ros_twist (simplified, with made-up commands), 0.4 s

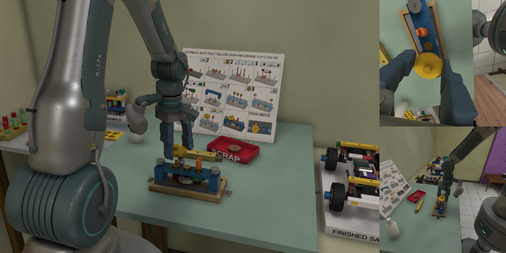R 424 -165 127, -2 2 -100, -63 78 2, 57. Base. Camera -412 -162 579, 91 -6 -40, -7 -100 0

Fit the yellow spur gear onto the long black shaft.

twist: {linear: {x: -0.003, y: -0.001, z: -0.045}, angular: {x: 0.00, y: -0.01, z: -0.01}}
gripper: {position: 0.048}
cmd_vel: {linear: {x: 0.000, y: 0.000}, angular: {z: 0.000}}
